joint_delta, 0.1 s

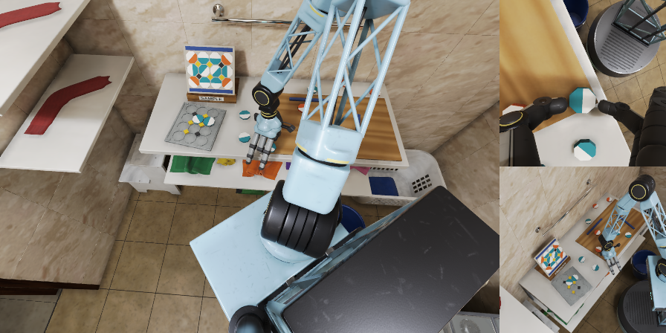R joints 54 38 30 135 -56 29 -89, 414 -211 30, -15 -3 -99, -41 91 3, 49, tips 0 -37 159, 30 122 159, 0 36 162, -30 124 157. Torso joints 540. Camera -5 167 853, 40 -26 -88, -55 -84 0

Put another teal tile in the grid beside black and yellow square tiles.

R493513492499476493518498t500501499i500503497m500498499r500500500 T502
